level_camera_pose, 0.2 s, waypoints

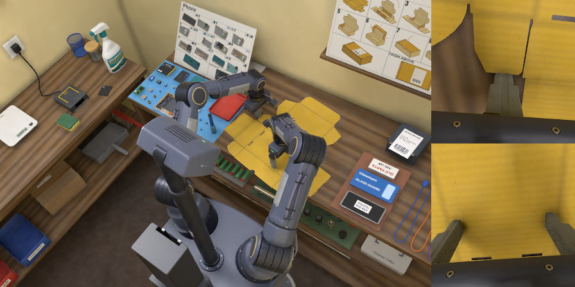R 45 1496 955, 0 100 0, 73 0 68, 100. L -41 1496 1183, -1 100 1, -73 0 -68, 0. Base. Camera 1511, -12 81 57, 99 15 0
R511874489500600500573500568100 L490874546499600501427500432000 B500500500

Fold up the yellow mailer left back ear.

R511876489500600500573500568100 L492870544500600500427500432000
